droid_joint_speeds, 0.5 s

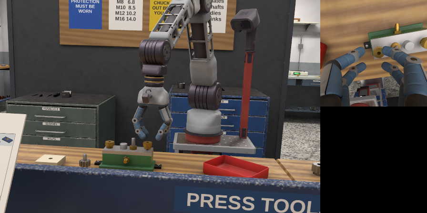R joints 21 20 108 0 52 78, 770 -182 109, 0 -1 -100, -15 -99 1, 31, tips 18 -24 147, 18 24 147, -18 24 146, -18 -24 146. Torso joints 356. Camera 1750 -81 363, -98 -8 -17, -9 100 3

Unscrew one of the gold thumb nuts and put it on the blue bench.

[-0.01, 0.00, 0.02, 0.00, -0.04, 2.08, 0.75, 0.000, 0.000, 0.000, 0.000, 0.000, 0.000, 0.000, 0.000, 0.000, 0.000, 0.000, 0.000, 0.000]
